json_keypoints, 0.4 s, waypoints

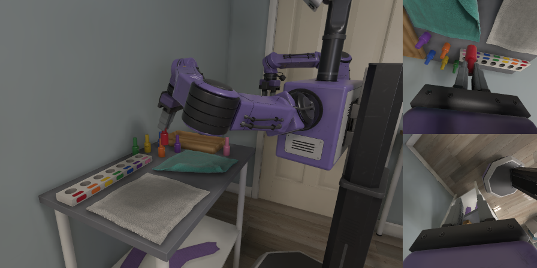R 371 -270 193, 1 0 -100, -98 18 -1, 34. L 468 350 176, 41 10 -91, -25 97 -1, 14. Base. Camera -145 863 390, 62 -73 -29, -76 -65 2
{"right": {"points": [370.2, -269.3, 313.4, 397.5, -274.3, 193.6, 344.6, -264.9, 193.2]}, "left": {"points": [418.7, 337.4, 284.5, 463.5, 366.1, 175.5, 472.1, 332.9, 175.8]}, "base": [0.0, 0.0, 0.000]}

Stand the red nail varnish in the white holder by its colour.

{"right": {"points": [370.2, -269.5, 313.3, 397.5, -274.7, 193.5, 344.5, -265.2, 193.1]}, "left": {"points": [449.4, 490.1, 284.3, 495.7, 513.2, 175.6, 501.0, 493.6, 175.6]}, "base": [0.1, 0.0, 0.000]}
